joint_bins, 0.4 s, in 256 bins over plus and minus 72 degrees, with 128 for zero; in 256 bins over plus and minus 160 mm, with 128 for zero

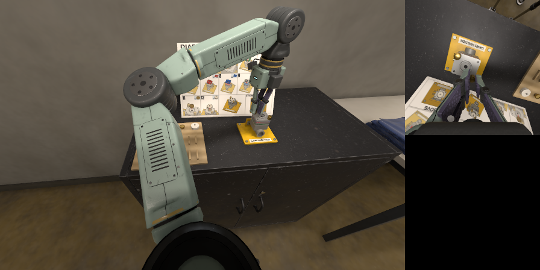R joints -25 111 73 90 69 107 -95, 683 -202 111, 0 1 -100, -40 92 1, 10. Torso joints 591. Camera 238 -1 423, 71 -1 -71, -2 -100 0

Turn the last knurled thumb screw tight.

129 125 125 128 131 131 207 0 128
